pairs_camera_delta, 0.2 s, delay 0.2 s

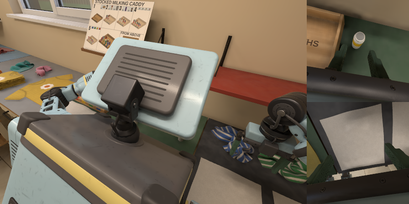R 320 185 465, -4 82 57, 86 32 -39, 110. L -162 -70 993, 29 33 90, 86 32 -39, 46. Base. Camera 607, 5 -82 -57

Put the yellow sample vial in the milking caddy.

R: position x=+0 y=+0 z=+0 | L: position x=+5 y=-2 z=+11 rotation rx=+0.3 ry=+0.0 rz=-0.1
